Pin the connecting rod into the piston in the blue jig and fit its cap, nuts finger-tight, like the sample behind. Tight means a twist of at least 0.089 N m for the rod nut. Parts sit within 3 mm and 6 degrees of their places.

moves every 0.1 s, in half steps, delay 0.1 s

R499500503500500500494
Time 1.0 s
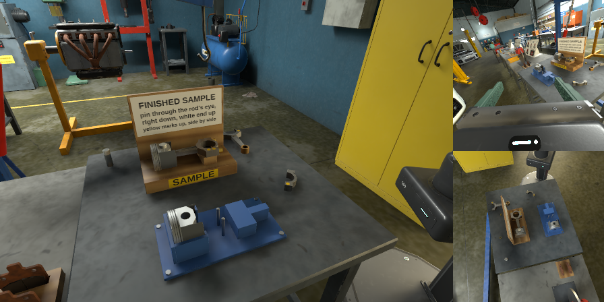C532 R611547320401515505507515599110e673469375

R498502505499502498500
R496508509499504494500
R490522519497508486500
R483538536495516473500
R476550549495522464500
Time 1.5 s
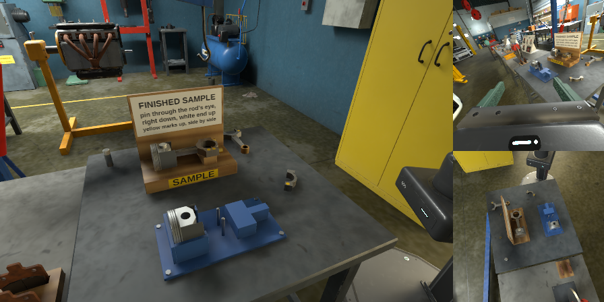C532 R609552324404526512516516597104e672469376

R474558554494526458500
R475562556493526456500
R477562555493526456500
R479560554493526456500
R479558554493528456500
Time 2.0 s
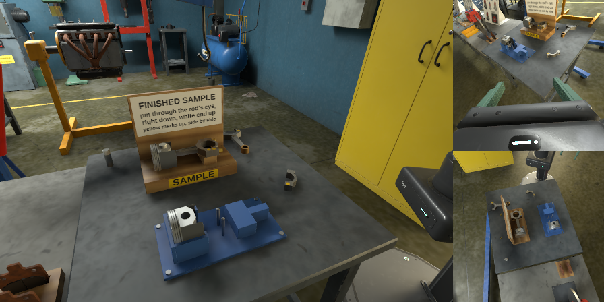C532 R602569339428562530545509589104e670469380

R479558554493528456500
R480558553493526456500
R482556552493526456500
R481554550495526455500
R481554550495526455500
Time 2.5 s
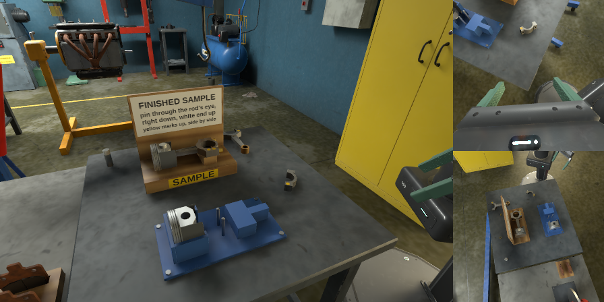C532 R597585353469587539566490574104e662470374

R481554550494526458500
R482550548495526460500
R485544544496524462500
R490532532497518472500
R494518519497510486500
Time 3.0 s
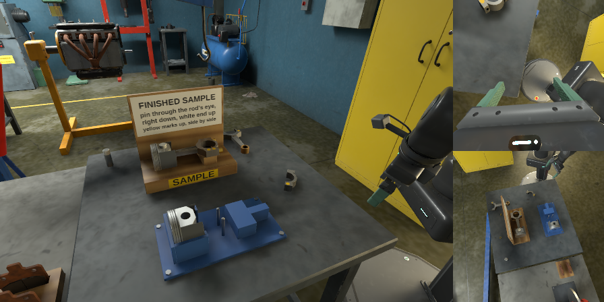C532 R592598365511593536574468559104e643475367

R500508509499504494500
hold
hold
hold
hold
R501498502
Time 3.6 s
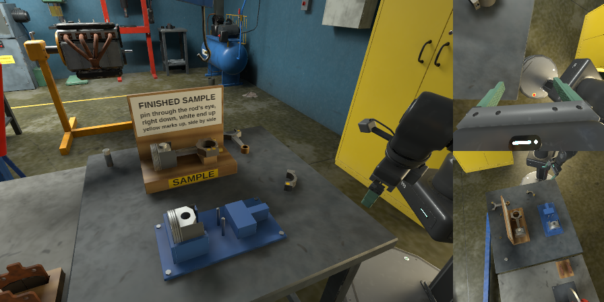C532 R592599366514592536574466558104e640476366

hold
R501498502
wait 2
B501499500
B505494500
B513485500
B522476500
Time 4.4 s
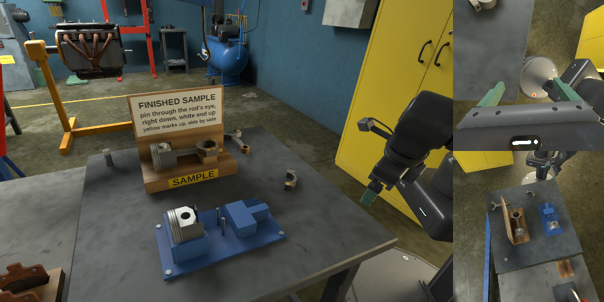C532 R590599369514592536574466558104e639476370

B530467501
B535461501
B539456501
B541454501
B541455501
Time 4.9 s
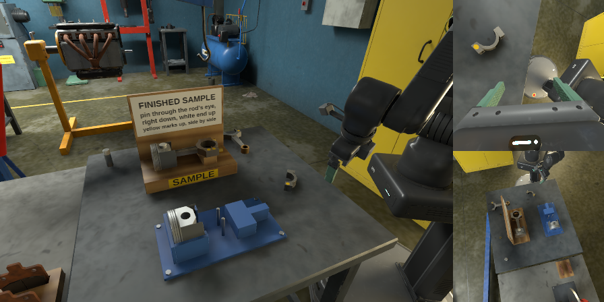C532 R574599393514592536574466559104e623476394

B538458500
B533463500
B527469501
B520477501
B512487500
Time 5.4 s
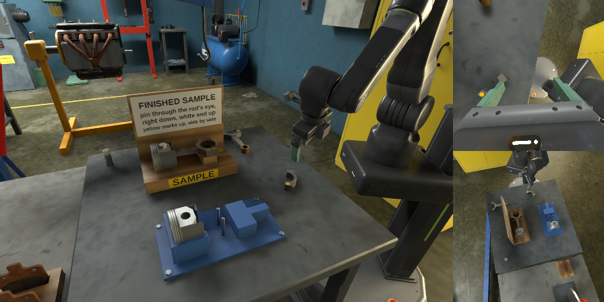C532 R560599415514592536573466559104e609476415

B506494500
B507493500
B514484500
B523473500
B531465500
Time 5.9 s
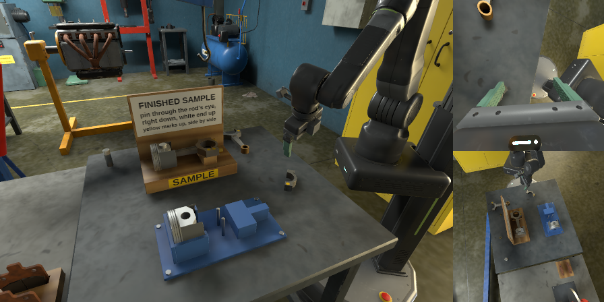C532 R555599423514592536574466559104e603476424

B537459500
B540455501
B541454501
B540455501
B537458500
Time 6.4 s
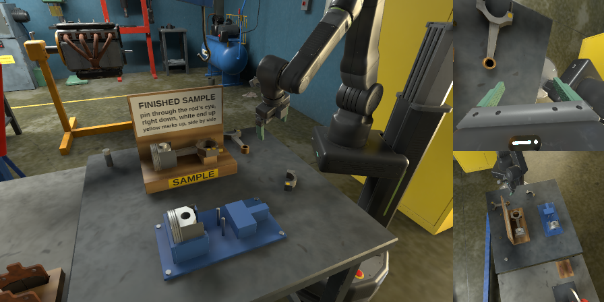C532 R536599450514592536573466559104e585476451

B533463500
B527470500
B519479501
B509489500
hold
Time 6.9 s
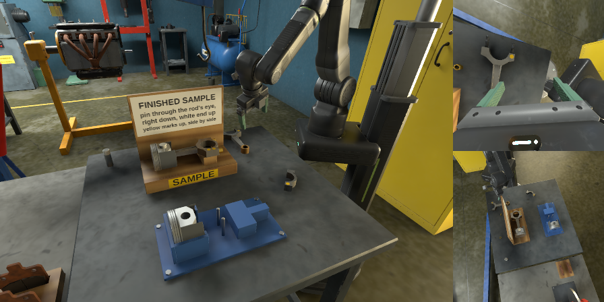C532 R526599466514592535573466559104e575476467

hold
hold
hold
hold
hold
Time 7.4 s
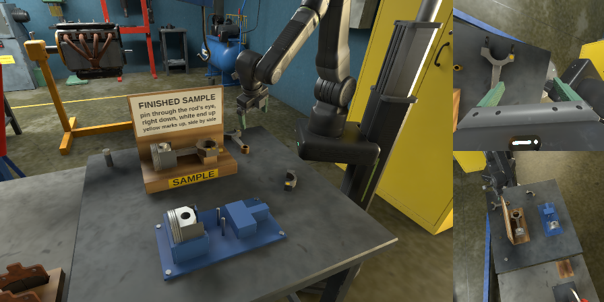C532 R526599466514592536573466559104e575476467

R496502502496502500500
R491504505491504500500
R480510508482510500500
R467516510471518501500
R457520513465522502500
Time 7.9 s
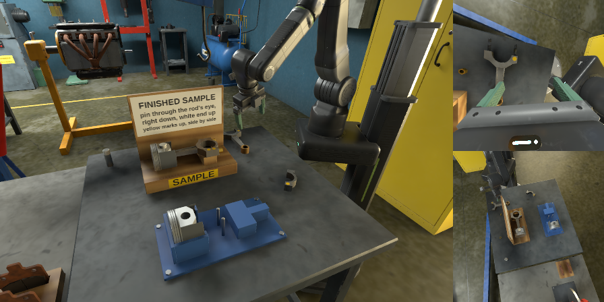C532 R521602467516596522578474557104e571476470

R453522513461524502500
R451522514459524503500
R451520514461524502500
R455516512462522502500
R461514511467518501500
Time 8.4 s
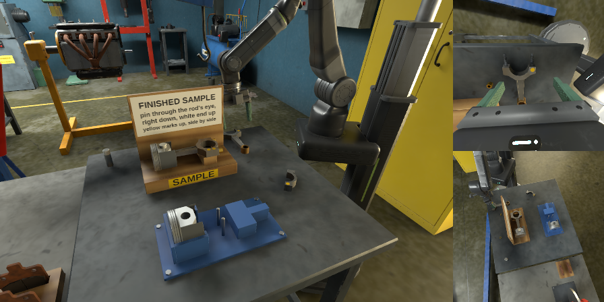C532 R508607471515597482590495543104e560480479

R473508509479512502500
R487504505488508502500
hold
hold
hold
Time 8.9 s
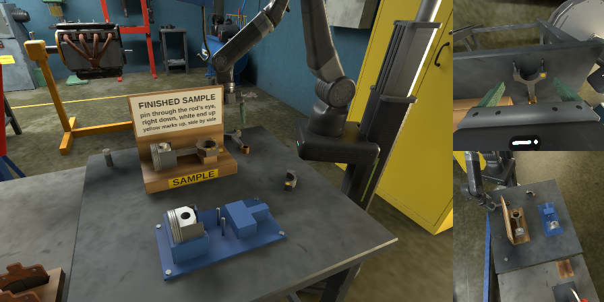C532 R504609472512594470593500538104e556481483

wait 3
R504500500
hold
R502498499
hold
hold
R503502501
